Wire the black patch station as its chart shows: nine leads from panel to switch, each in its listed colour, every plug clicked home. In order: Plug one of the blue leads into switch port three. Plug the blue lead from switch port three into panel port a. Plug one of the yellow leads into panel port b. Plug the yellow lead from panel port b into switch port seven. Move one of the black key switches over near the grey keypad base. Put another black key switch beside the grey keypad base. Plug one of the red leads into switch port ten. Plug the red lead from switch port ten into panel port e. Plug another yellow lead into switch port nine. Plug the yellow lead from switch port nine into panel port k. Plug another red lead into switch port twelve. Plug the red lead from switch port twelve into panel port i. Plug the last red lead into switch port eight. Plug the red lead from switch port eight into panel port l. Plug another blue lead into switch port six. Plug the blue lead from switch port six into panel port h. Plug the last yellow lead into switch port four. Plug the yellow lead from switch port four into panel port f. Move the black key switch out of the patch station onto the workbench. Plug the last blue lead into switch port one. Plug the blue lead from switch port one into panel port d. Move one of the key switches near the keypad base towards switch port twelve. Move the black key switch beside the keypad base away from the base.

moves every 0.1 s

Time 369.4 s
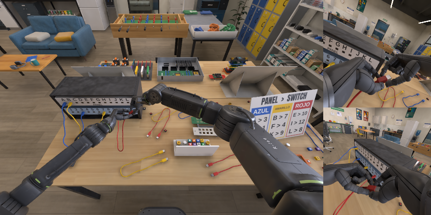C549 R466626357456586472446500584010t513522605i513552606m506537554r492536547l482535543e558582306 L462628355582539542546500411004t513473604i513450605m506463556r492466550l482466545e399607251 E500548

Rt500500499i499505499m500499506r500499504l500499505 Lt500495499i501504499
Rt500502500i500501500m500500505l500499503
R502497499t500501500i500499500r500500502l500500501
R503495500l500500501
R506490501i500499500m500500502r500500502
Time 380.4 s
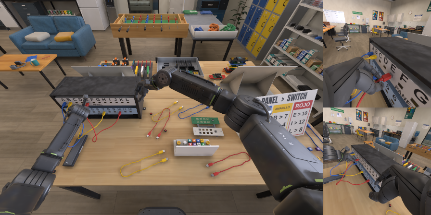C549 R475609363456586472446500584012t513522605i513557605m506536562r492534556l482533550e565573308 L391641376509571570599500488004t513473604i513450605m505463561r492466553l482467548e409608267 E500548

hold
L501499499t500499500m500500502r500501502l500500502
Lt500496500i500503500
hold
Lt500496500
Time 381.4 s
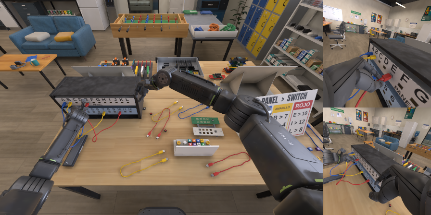C549 R475609363456586472446500584012t513522605i513557605m506536562r492534556l482533550e565573308 L390642376513562577599500484000t513468604i514453605m505463560r492467553l482467549e408610263 E500548

L501500503509503499500m500500497l500500498
L502499506i501505499r500500498l500500498
L503499508502500500500t501494498i501506498m500500497
L504499510t501492498i501507498r500499498l500499498
L504499511t502491497i502508497m500500498
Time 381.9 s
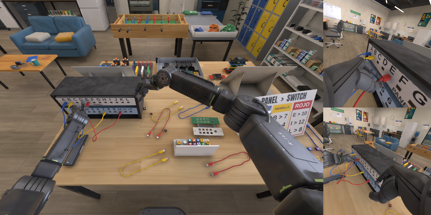C549 R475609364456586472446500584012t513522605i513557605m506536562r492534556l482533550e565574309 L391642379514557581599500483000t512468604i514453605m505463556r492466551l482467546e409611264 E500548

L505499511t502490497i502509497m500500498r500500498l500499498
L505499512t502489496i502510496m500500498r499500498
L506499515i502510496l500499498
L506499516m500499498r500499499
Lr500499499
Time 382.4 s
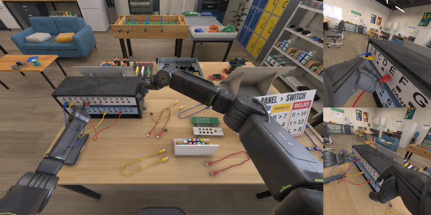C548 R475608364457586472446500584012t513522605i513557605m506536562r492534556l482533550e566574311 L391642381513558580599500484000t511469604i514455604m505462553r492466548l482465543e411611269 E500548

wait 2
L505498510
L504497505
L503497501
L503497498r500499499
Lt502494498i501505498m500500502r500500501l500500501
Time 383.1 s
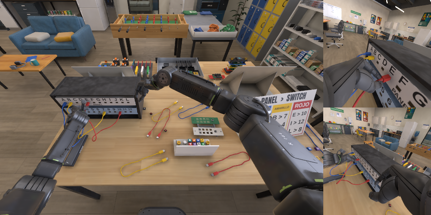C549 R475609364456586472446500584012t513522605i513557605m506536562r492534556l482533550e566574309 L390642378513558580599500484000t511468604i514454605m505462553r492465548l482465543e410611264 E500548

L504497499t502503500i500497500m500501506r500500503l501502503
Lt501509501i499491501r500501507l500501504
Lt501510501i499491501m500501507l500501503
Li499492501
Lt500503500r500500502l500500501
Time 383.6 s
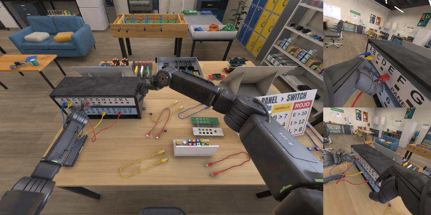C549 R475609363456585472446500584012t513522605i513557605m506536562r492534556l482533550e565574308 L390641378514557581599500483011t512477605i513444606m506463561r492466554l482467547e409611263 E500548

Li500499500l500500501
Li500501500l500500501
L501497496l500500501
L500495493l501501502
L499491488e490497491
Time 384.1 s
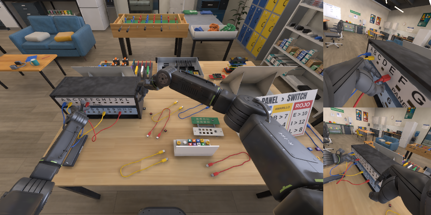C549 R475609363456586472446500584012t513522605i513557605m506536562r492534556l482533550e565573308 L390641377514557581599500483012t513478604i513443606m506463562r492466555l482467549e409611262 E500548

L498488484e487496487
L497484478e483495481
L496481472
L495477467
L497476463500502500500t500502500i500498499
